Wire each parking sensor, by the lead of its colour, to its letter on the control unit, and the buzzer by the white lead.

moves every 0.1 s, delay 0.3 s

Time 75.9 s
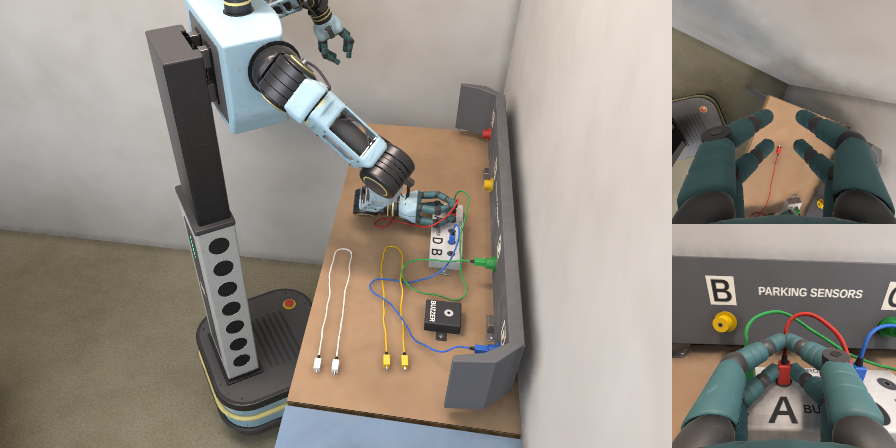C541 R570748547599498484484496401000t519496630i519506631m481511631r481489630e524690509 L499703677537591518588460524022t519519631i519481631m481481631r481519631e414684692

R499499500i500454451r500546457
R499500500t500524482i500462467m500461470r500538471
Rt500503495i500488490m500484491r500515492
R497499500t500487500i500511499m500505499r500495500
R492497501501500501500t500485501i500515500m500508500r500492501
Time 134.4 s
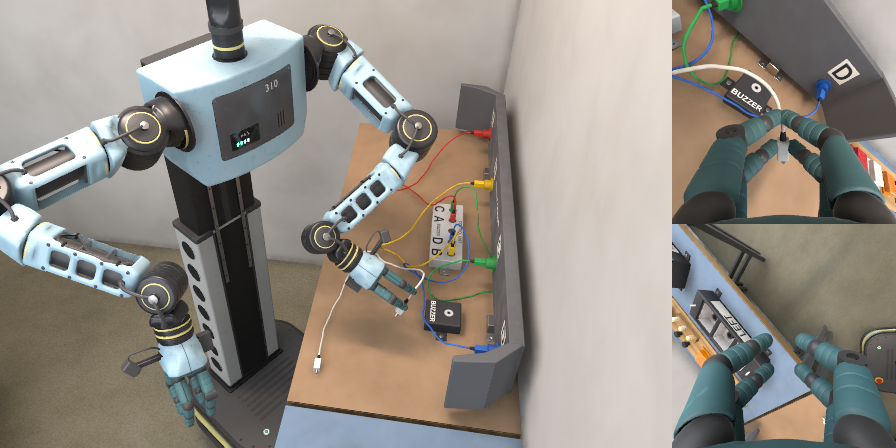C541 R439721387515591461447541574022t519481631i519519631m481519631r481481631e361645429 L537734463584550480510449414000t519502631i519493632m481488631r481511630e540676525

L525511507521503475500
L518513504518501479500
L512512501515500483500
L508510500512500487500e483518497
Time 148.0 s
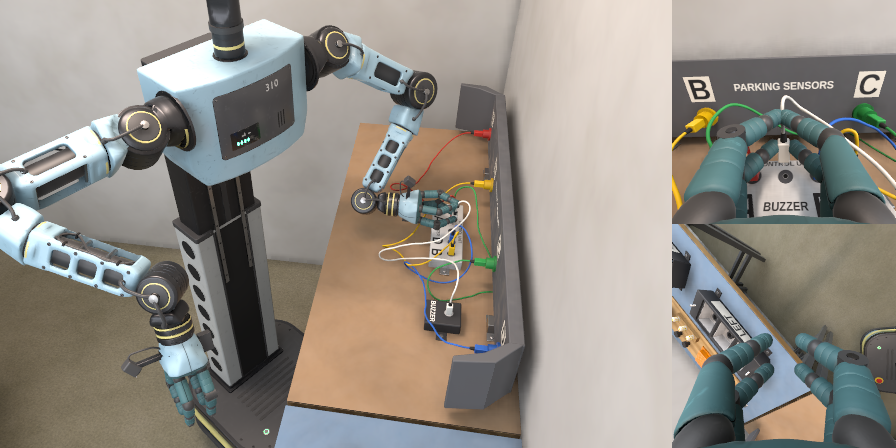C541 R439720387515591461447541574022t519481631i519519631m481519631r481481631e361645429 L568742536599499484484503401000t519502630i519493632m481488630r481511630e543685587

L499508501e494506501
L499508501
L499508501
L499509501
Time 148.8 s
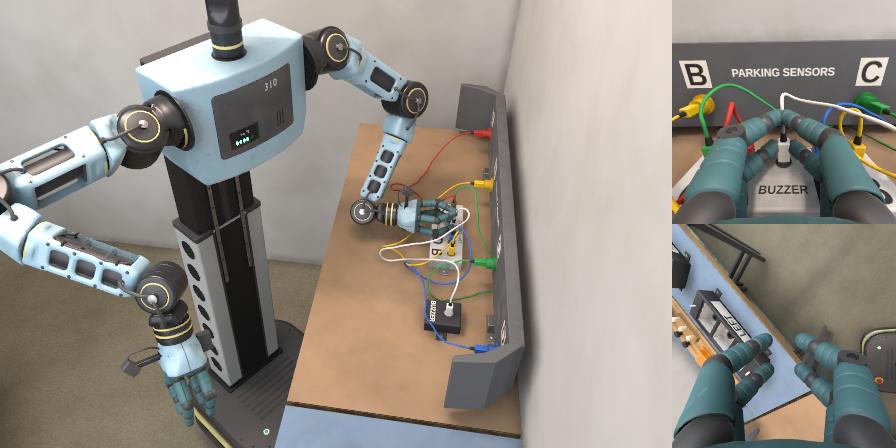C541 R439721387516591461447541574022t519481631i519519631m481519631r481481631e361645429 L568748536599497484484502401000t519502630i519493632m481488630r481511630e539690586

hold
L501509501
hold
hold
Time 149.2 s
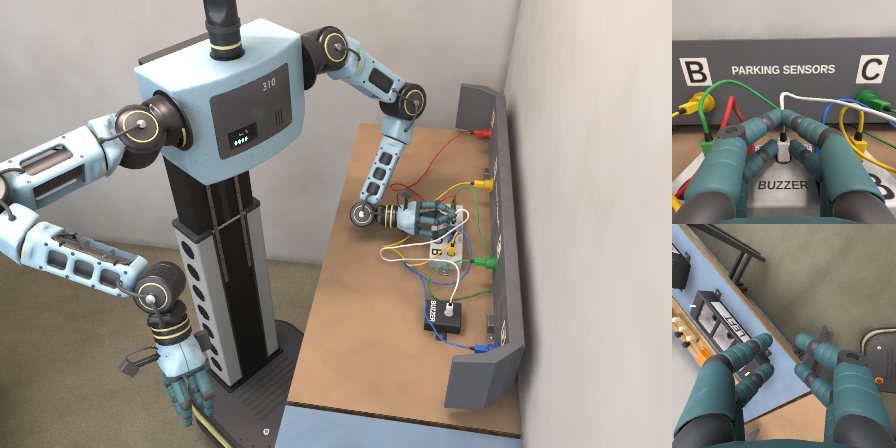C541 R438721387516591461447541574022t519481631i519519631m481519631r481481631e361645429 L568748536599496484485502401000t519502630i519493632m481488630r481511630e539691585

L500506501
L501503501
L501501501
L500498501
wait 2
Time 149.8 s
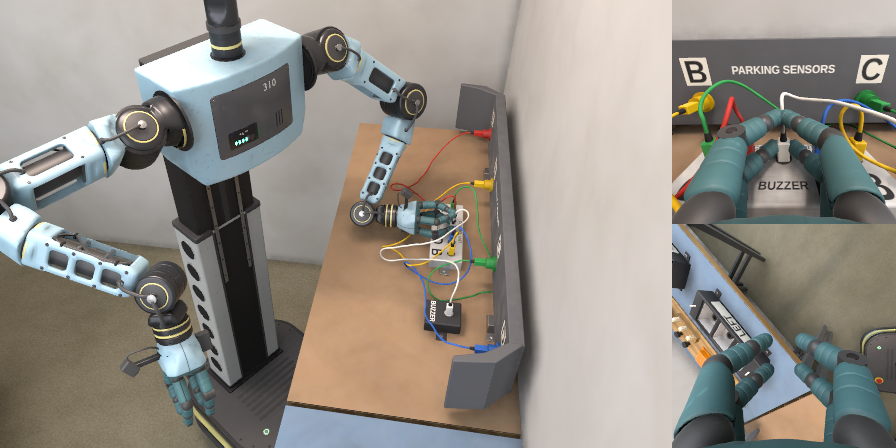C541 R439721387516591461447541574022t519481631i519519631m481519631r481481631e361645429 L568748536599497484484502401000t519502630i519493632m481488630r481511630e539691586

hold
hold
hold
Lt500466471i500547450m500546457
L500500501t500476481i500539466m500538471r500463471
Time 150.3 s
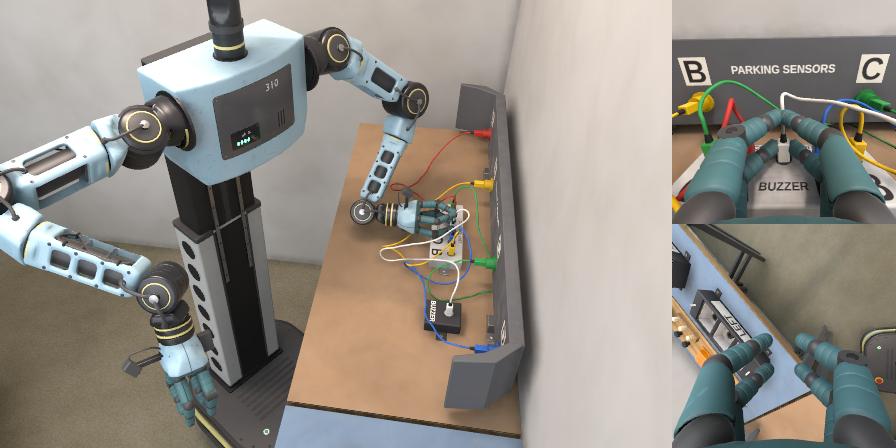C541 R439720387515591461447541574022t519481631i519519631m481519631r481481631e361645429 L568748536599498484484502401000t519502630i519493632m481488630r481511630e539690586

Lt500498495i500514490m500515492r500485492
L498500501t500515500i500491498m500495500r500505500
L491498502499500501500t500517501i500486500m500492501r500508501
L482494505496500503500t500516502i500484501m500492501r500508501e493502511
L466488510485500508500t500507501i500490501e487502523
L455482514474499513500i500497500m500498500r500502500e482499533
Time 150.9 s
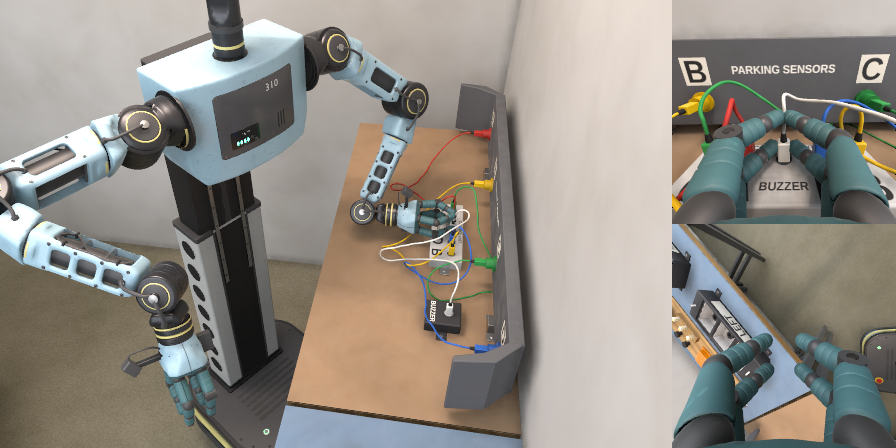C541 R439720387515591461447541574022t519481631i519519631m481519631r481481631e361645429 L568748536599498484484502401001t519509629i519492629m481486630r481514630e539690586

L459475515465498516500t500499500e483493537
L474469516461496517500i500501500m500501500e488483538
L498462517458494517500e500467535
L516459520456493517500
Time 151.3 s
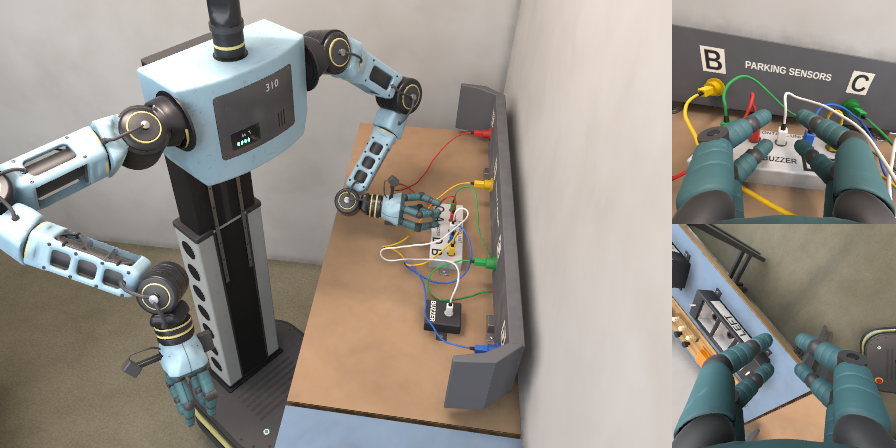C541 R439720387515591461447541574022t519481631i519519631m481519631r481481631e361645429 L554743540598508485487475404024t519520631i519480631m481480631r481520631e534690596

L518462527455491516500
L509470534455490516500
L492482540455488516500
L478494541455487516500
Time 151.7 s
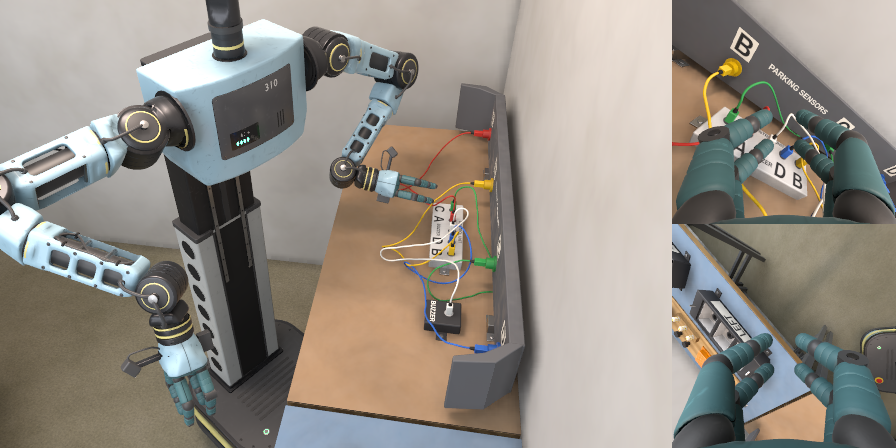C541 R439721387515591461447541574022t519481631i519519631m481519631r481481631e361645429 L556730547597521485504429430023t519519631i519480631m481481631r481519631e536674608

L464507538457485515500
L458516532461485514500
L460519523469487511500
L469518514478491508500
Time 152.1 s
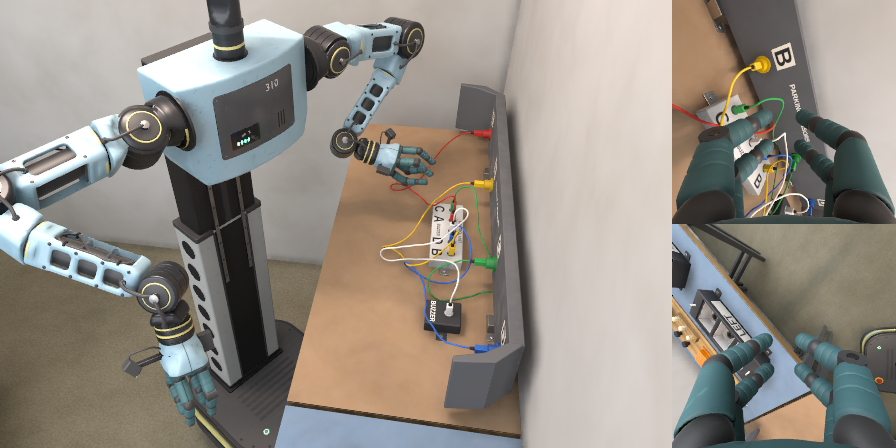C541 R439720387515591461447541574022t519481631i519519631m481519631r481481631e361645429 L550726560594531485528406479023t519519631i519480631m481481631r481519631e537661613

L481512507488495505500
hold
hold
hold
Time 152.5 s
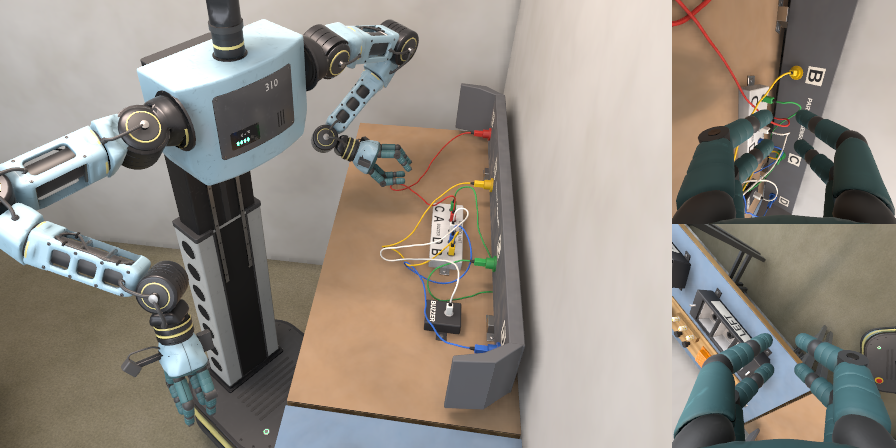C541 R439720387515591461447541574022t519481631i519519631m481519631r481481631e361645429 L538732566592536486538408513023t519519631i519480631m481481631r481519631e533667614

hold
hold
hold
hold
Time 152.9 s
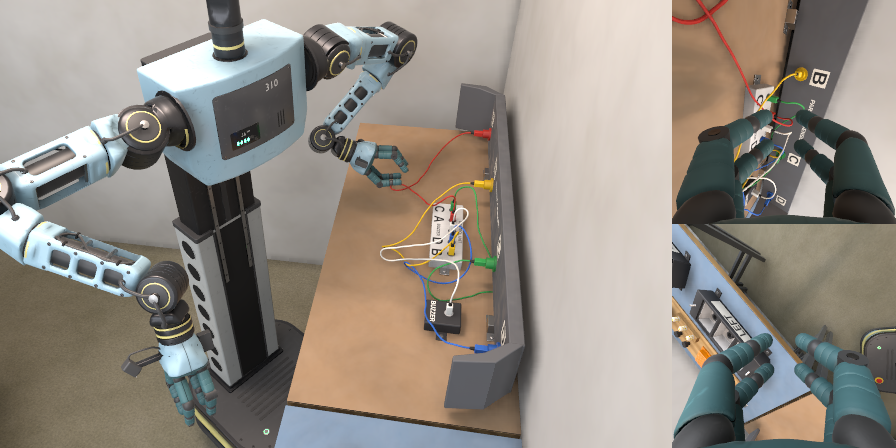C541 R439720387515591461447541574022t519481631i519519631m481519631r481481631e361645429 L537733566592537486539409513023t519519631i519480631m481481631r481519631e533667614

hold
hold
hold
hold
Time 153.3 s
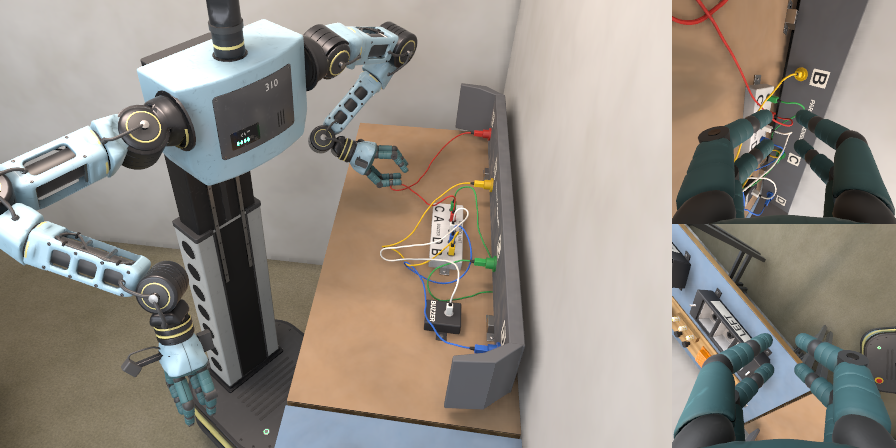C541 R439720387515591461447541574022t519481631i519519631m481519631r481481631e361645429 L537733566592537486539409513023t519519631i519480631m481481631r481519631e533667614

done
